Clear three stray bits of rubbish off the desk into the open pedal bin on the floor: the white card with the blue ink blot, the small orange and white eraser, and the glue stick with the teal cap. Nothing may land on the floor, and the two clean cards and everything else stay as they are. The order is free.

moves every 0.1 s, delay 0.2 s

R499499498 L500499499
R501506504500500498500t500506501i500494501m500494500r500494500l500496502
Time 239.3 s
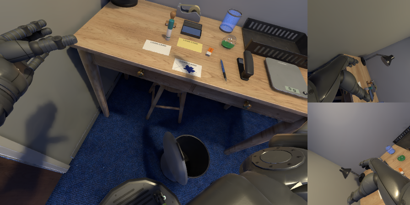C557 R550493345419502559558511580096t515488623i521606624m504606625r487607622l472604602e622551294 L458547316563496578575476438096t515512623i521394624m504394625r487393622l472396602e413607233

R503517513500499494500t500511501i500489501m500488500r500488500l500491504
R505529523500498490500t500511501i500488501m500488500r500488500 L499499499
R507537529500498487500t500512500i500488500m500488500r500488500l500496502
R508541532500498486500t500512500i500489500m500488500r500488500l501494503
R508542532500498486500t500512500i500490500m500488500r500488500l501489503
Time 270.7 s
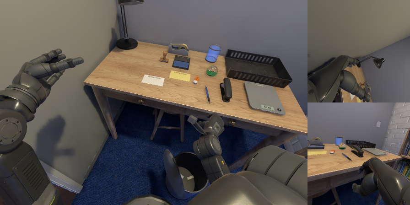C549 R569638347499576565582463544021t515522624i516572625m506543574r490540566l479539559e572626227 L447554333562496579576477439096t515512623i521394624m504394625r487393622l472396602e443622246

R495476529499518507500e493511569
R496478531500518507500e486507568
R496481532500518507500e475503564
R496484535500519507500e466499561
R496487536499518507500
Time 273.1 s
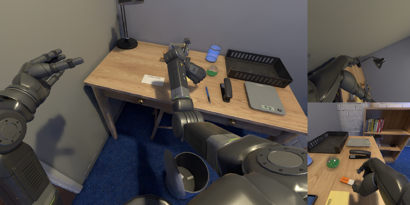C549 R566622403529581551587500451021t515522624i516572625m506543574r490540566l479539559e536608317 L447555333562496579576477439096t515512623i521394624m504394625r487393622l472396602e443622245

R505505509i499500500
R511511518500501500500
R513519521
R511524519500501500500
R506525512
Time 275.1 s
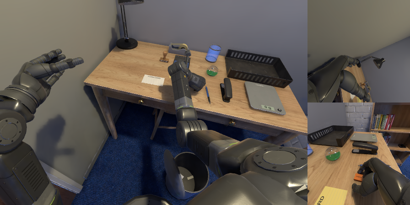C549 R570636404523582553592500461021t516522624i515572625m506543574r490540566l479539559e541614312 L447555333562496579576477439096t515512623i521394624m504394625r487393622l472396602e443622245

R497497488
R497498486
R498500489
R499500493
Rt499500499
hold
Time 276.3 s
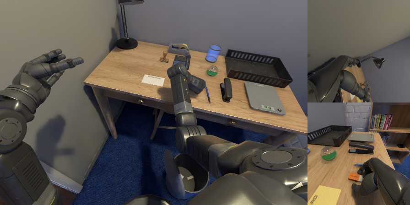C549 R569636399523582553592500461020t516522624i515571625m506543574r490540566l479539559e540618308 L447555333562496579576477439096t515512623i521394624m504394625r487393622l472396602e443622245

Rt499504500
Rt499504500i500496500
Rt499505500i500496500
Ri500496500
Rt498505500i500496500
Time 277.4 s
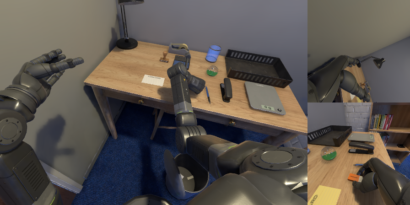C549 R569636399523582553592500461008t517530625i515563625m506543573r490540565l479539559e540618308 L447555333562496579576476439096t515512623i521394624m504394625r487393622l472396602e443622245

Rt499508498i501494499m500500497r500500497l501501498
R499495499t499504499i501496499m500500497r500500497l500500498
R499488498m500500497r500501498l500500498
R498477497m500501498l500501499
R498469495i500495499
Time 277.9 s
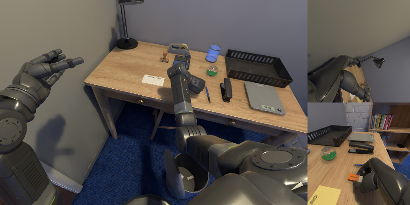C549 R569636399523582553592499461008t516530624i516563625m506544568r490540561l479540555e540617308 L447555333562496579576477439096t515512623i521394624m504394625r487393622l472396602e443622245

R498468495
R499472495
R499480497
R499489498
hold
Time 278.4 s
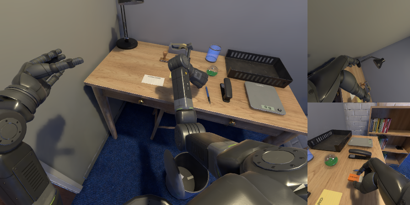C549 R568623398523582553592500461009t516530624i515564625m506544566r490541559l479540554e539616310 L447555333562496579576477439096t515512623i521394624m504394625r487393622l472396602e443622245

hold
hold
hold
Re491500498
Re484499498
R500498493501497499500e485504492
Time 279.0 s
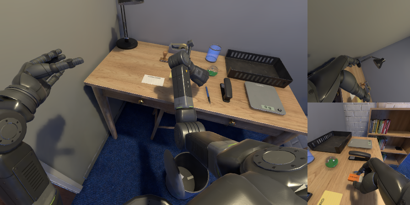C549 R568621397523582553592499461009t516530624i515564625m506544566r490541559l479540554e539615310 L447555333562496579576477439096t515512623i521394624m504394625r487393622l472396602e443622245

R501495481501493497500
R503494467500489495500t501505499
R503492456500485494500
R503493452500482493500t502506499i501494499r499501500
R503494451500482492500t501507498i501493498r499501499l500500499
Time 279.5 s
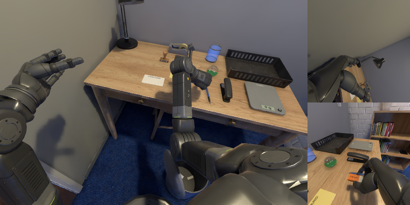C549 R569619389520580556596495472009t516530624i515564625m506544566r490541559l479540554e535620302 L447555333562496578576477439096t515512623i521394624m504394625r487393622l472396602e443622245

R504497453500482492500t501508498i501492498m500500498r500501498e533523447
R504501455501482492500t500509497i501490497r500501498l500501498e550518446
R504505458500481493500t500510497i501490497m500500498r500501498e557511444
R503508461500481493500t501511497i502489497m500501498e549504441
R503511463500482493500r500501499l500500499e541497436
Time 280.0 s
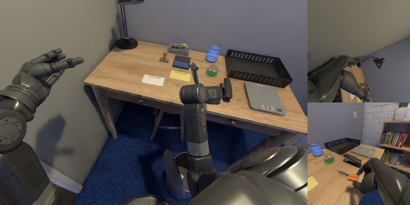C549 R570618365512578562598482505008t517531624i515563625m506544565r490542558l478541552e550633276 L447555333562496578576477439096t515512623i521394624m504394625r487393622l472396602e443622245

R503515465500482493500t500507498i501493498e538491433
R503519467500482493500t499504499i500496499m500499501e539482432
R503523471500482492500m500499502r500499501l501500501e539475435
R503526474501482492500t500504499m500499503r500499502l501499502e536469440 L499499500
R503530476501481493500
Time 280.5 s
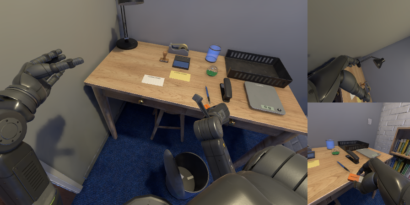C549 R571626347501577563588470536009t516530624i515563625m506545564r490543556l478541551e572631243 L447555333562496578576477439096t515512623i521394624m504394625r487393622l472396602e443622245

R502534478500481493500t501505499i501494499
R502537481500482493500l500500501
R502541483500482493500i500495498m500500501r500500501e512475473
R502545485500481493500t500506499i501494498e506482481
R502547487500481493500t500507498i501493498m500501500r500500499e496492486
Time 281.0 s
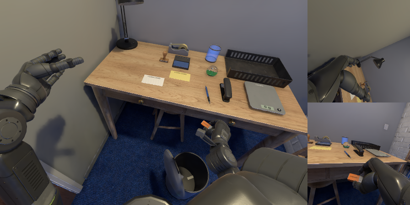C549 R573643336490578562567459561009t517530624i515563626m506544566r490542559l479540553e586615218 L447554333562496579576477439096t515512623i521394624m504394625r487393622l472396602e443622246

R502547488501481493500t500509498i501492498m500501498l500501499e482503488
R501547488501481492500t500510498i501491498r500501498l500501498e462514490
R501548488500481492500t501510497i502490497m500500498r499501498e442525496
R500550487499481493500t501511497i502489497m500500498e444526506
R500547487500482493500l500500499e467521515
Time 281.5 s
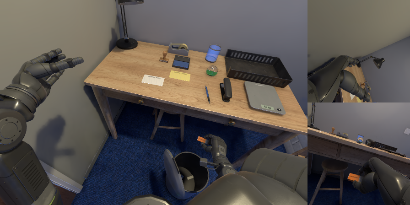C549 R574668329481579558537451579008t517531624i515563625m507545565r490543557l478541552e580613210 L447554333562496579576477439096t515512623i521394624m504394625r487393622l472396602e442622246

R500546488500482493500r500500499
R501547488500481493500
R502547489500481493500
R502547489500481492500
R502547489500482492500
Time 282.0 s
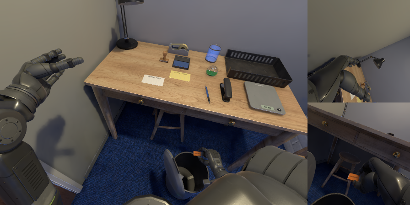C549 R575694322473582550504449586008t517531624i516563625m507545563r490543556l478541551e564623218 L447554333562496579576477439096t515512623i521394624m504394625r487393622l472396602e443622246

R502547488500482492500
R502543489499483493500
R501536491499486494500
R501524493499490496500
R500511496
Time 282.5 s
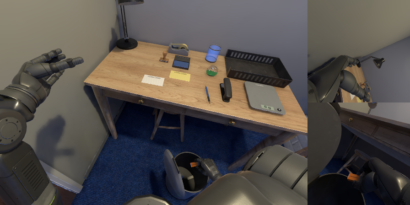C549 R575717317469585542471450581008t517531624i516563625m507545563r490543556l478541551e571629237 L447554333562496579576477439096t515512623i521394624m504394625r487393622l472396602e443622246

Rt500509498i501491497
Rt500505499i500494499
Rt500504499i500496499m500500502r500500501l501500501
Rr500499502l501499502
Rm500499503r500499502
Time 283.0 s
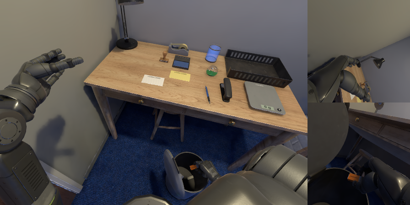C549 R576722315469586540464451579009t517530625i515563625m507545563r490543556l478541551e574630245 L447554333562496579576477439096t515512623i521394624m504394625r487393622l472396602e442622246

Rr500499502
R499500501
hold
hold
hold
Rt500502499i500497499
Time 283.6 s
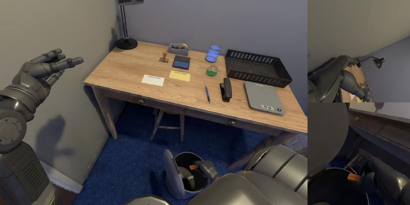C549 R576722315469586539464451580008t517530624i515563625m507544566r490542559l478540553e574630246 L447554333562496579576477439096t515512623i521394624m504394625r487393622l472396602e442622246

Rt500501500i500499500
Rt500499500i500501500
Rt500499500i500502500
Rt500498500i500502500
Rt500497500i500503500
Rt500492500i500507500m500500502r500500502l500500502
Rt499488500i500512500m500500505r500500503l500499504
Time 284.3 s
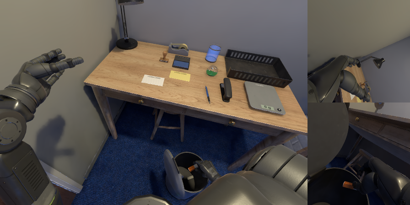C549 R576722315469586539464451580012t517528625i515566625m507544566r490542559l478540553e574630246 L447554333562496579576477439096t515512623i521394624m504394625r487393622l472396602e442622246

Rt499488500i500512500m500500505r500500504
Rm500500505l501499504
Rr500500502
Rm500500502r500500502
Rl500500501
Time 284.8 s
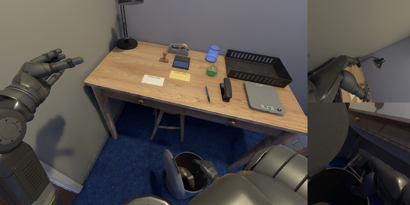C549 R576722315469586539464451580033t515513625i515580625m507543573r490541564l479539559e574630246 L447554333562496579576477439096t515512623i521394624m504394625r487393622l472396602e442622246

Rr500499501
R502493501r500499501
R505482503
R509468505
R512457507
R513451508
R514450508e517483474
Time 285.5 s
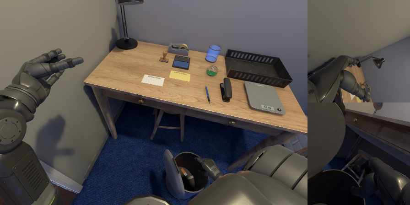C549 R578716317469587539464451580034t515513625i515580625m507544574r490540566l478539559e576628239 L447554333562496579576477439096t515512623i521394624m504394625r487393622l472396602e442622246

R512455508
R510463507
R507474505
R503487503
hold
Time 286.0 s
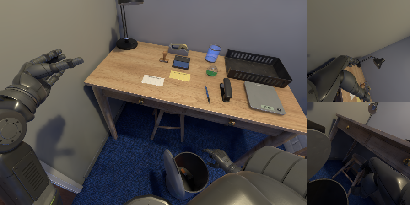C549 R584693321469587539464451580034t515513625i515580625m507544574r490540566l478539559e585620227 L447555333562496579576477439096t515512623i521394624m504394625r487393622l472396602e442622246

R499499500
hold
hold
hold
hold
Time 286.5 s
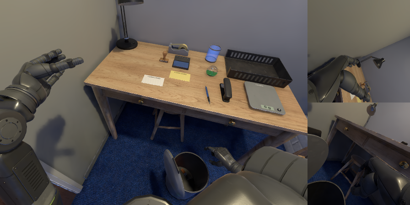C549 R585690321469586539464451580034t515513625i515580625m507544574r490540566l478539559e586619226 L447555333562496579576477439096t515512623i521394624m504394625r487393622l472396602e442622246

hold
hold
hold
hold
hold
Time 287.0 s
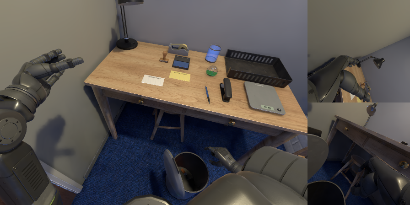C549 R585690321469586540464451580034t515513625i515580625m507544574r490540566l478539559e586619226 L447555333562496579576477439096t515512623i521394624m504394625r487393622l472396602e442622246

done
